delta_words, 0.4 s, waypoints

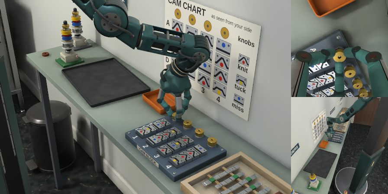R 92 680 1065, 5 100 0, 92 -5 -38, 20, tips 0 -18 151, 16 9 151, -17 10 151. Base. Camera 729, -1 50 87, 100 1 0

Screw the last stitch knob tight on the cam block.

R up 1 near 4 tipaway 3 cw 56 tipleft 1 close 14t500510496i485491492m512492492 B500500500
